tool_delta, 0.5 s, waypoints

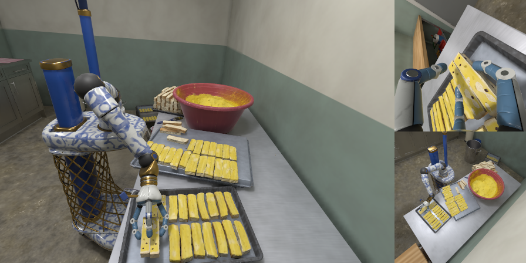R -108 589 392, 18 54 -82, -10 84 53, 58, tips 0 -37 145, 34 15 146, -34 16 146. Base. Camera 1489, 3 47 88, 100 -7 0

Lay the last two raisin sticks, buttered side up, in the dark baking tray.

R500533521497501500486t500500500i491499498m510498498 B500500500
